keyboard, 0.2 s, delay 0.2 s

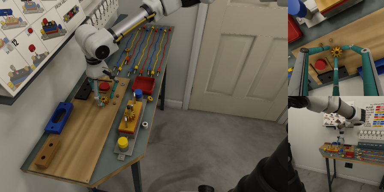R -190 637 604, 0 100 0, -92 0 -40, 47, tips 0 -30 199, 26 15 199, -26 15 199. Base. Camera 663, -2 72 69, 100 3 0

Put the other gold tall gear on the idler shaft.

> x13 thumb 0 4 0 index -3 -1 0 middle 3 -1 0
